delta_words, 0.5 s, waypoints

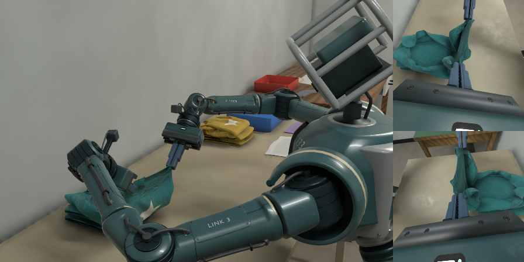R -67 506 1289, -32 64 -70, -94 -10 33, 3. L -167 506 1131, 33 64 69, 85 10 -51, 3. Base. Camera 676, 0 30 95, 100 0 0

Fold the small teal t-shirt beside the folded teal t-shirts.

R left 18 up 19 away 10 tipnear 1 cw 4 tipright 3 close 1 L left 18 up 19 away 10 tipnear 2 ccw 4 tipright 4 open 1
